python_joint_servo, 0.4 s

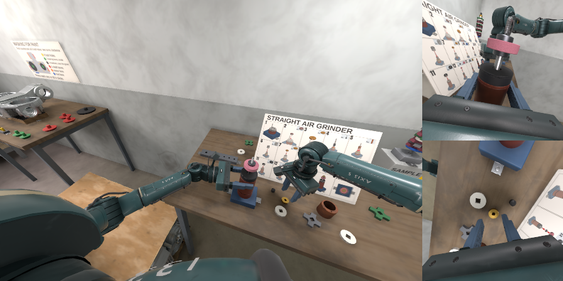R joints 76 33 -90 85 -101 81 -71, 503 -157 65, -1 0 -100, 83 56 0, 40. L joints 28 30 -46 86 -47 44 -94, 477 2 121, 18 -98 -1, -98 -18 0, 60. Torso joints 467. Base. Camera 111 28 559, 75 26 -61, 33 -95 0
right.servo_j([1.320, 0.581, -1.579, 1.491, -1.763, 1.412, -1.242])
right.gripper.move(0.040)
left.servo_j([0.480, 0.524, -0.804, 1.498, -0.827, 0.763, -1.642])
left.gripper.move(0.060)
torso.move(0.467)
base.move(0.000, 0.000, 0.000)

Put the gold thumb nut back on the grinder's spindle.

right.servo_j([1.318, 0.573, -1.605, 1.471, -1.762, 1.386, -1.635])
left.servo_j([0.597, 0.466, -0.833, 1.307, -0.789, 1.046, -1.676])
left.gripper.move(0.050)
